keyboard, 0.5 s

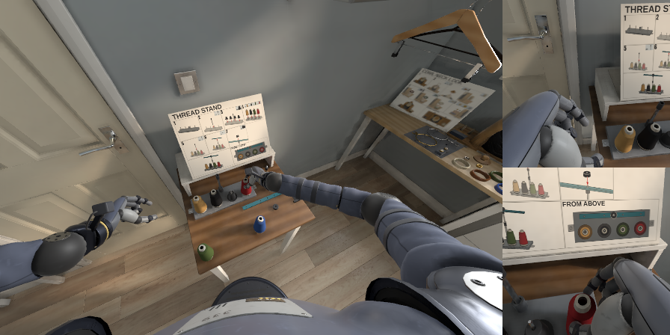R -23 656 454, -54 84 4, 7 0 100, 26, tips 15 18 124, 14 72 125, 6 45 63, -10 42 56, -22 41 51. L -319 495 233, 47 82 34, 59 -1 -81, 27, tips 15 -18 124, 15 -76 125, 6 -43 74, -10 -40 66, -21 -40 59. Base. Camera 766, 0 77 63, 100 0 0

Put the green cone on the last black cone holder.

R> a26 r52 s55 q3 z21 thumb 0 -12 0 index 1 15 0 middle 0 -1 10 ring 0 -1 7 little 1 -2 7
